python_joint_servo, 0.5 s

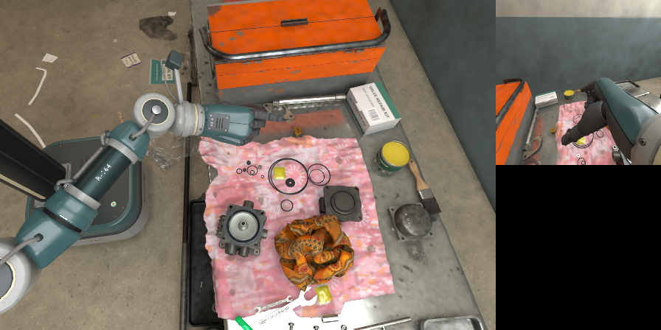R joints 43 53 -60 110 1 -52 116, 634 -150 308, 56 46 -69, 79 -54 29, 72, tips 15 -12 123, 15 106 124, 6 43 74, -10 40 66, -21 39 60. Torso joints 546. Camera 553 -514 862, 8 40 -91, 99 -15 2
arm.servo_j([0.750, 0.917, -1.042, 1.925, 0.015, -0.901, 2.028])
arm.gripper.move(0.072)
arm.move_thumb(0.015, -0.012, 0.123)
arm.move_index(0.015, 0.106, 0.124)
arm.move_middle(0.006, 0.043, 0.074)
arm.move_ring(-0.010, 0.040, 0.066)
arm.move_little(-0.021, 0.039, 0.060)
torso.move(0.546)

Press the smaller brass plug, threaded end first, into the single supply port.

arm.servo_j([1.048, 0.640, -1.343, 1.822, 0.322, -1.366, 2.262])
arm.move_index(0.016, 0.106, 0.124)
torso.move(0.544)
